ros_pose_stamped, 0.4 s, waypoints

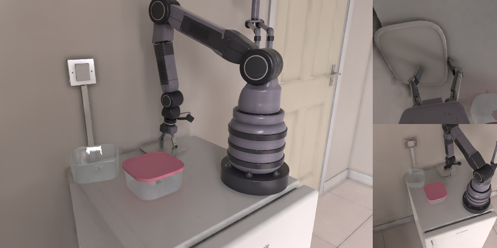R 302 -151 869, 13 -10 -99, -79 58 -17, 60. Camera 98 778 1268, 13 -94 -30, -99 -14 -1
pose: {position: {x: 0.3023, y: -0.1505, z: 0.8686}, orientation: {x: -0.449, y: 0.889, z: -0.075, w: 0.037}}
gripper: {position: 0.0599}

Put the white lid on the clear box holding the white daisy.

pose: {position: {x: 0.3094, y: -0.1472, z: 0.8914}, orientation: {x: -0.494, y: 0.837, z: -0.202, w: -0.119}}
gripper: {position: 0.0595}
